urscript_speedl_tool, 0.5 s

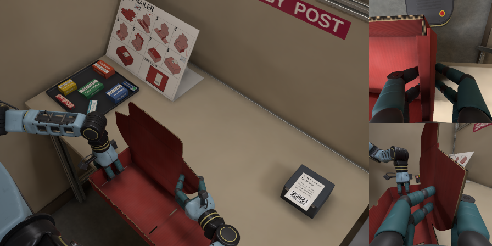R -11 976 619, -52 3 85, 86 1 52, 0, tips 19 3 126, 19 15 130, -19 12 131, -19 0 129. L -248 1099 726, 11 99 -11, -70 15 69, 8, tips 19 15 128, 19 -10 127, -19 -10 127, -19 15 129. Base. Camera 1919, 0 76 65, 100 0 0

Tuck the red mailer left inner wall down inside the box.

speedl(in_tool([0.000, 0.000, 0.000, 0.00, 0.00, 0.00]), a=5) # right
rq_move(255) # right
set_thumb([0.000, 0.000, 0.000]) # right
set_index([0.000, 0.000, 0.000]) # right
set_middle([0.000, 0.000, 0.000]) # right
set_ring([0.000, 0.000, 0.000]) # right
speedl(in_tool([-0.001, 0.009, 0.002, -0.11, 0.00, 0.00]), a=5) # left
rq_move(255) # left
set_thumb([0.000, -0.020, -0.012]) # left
set_index([0.000, 0.027, -0.017]) # left
set_middle([0.000, 0.029, -0.018]) # left
set_ring([0.000, -0.031, -0.025]) # left
set_base([0.000, 0.000, 0.000])
